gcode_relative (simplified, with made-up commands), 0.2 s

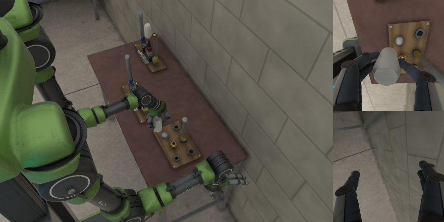R 581 -236 1008, 55 -11 -83, 82 -13 56, 126, tips 0 -75 146, 12 74 147, -12 74 147. L 484 250 916, -4 0 -100, 99 -17 -4, 37, tips 0 27 145, 12 -27 147, -12 -27 147. Base. Camera 154 -593 2129, 26 58 -78, 90 -43 -1

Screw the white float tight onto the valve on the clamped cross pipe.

T2 G91 G1 X-3.9 Y54.0 Z14.6 A0.3 B0.0 C8.3 S22.6
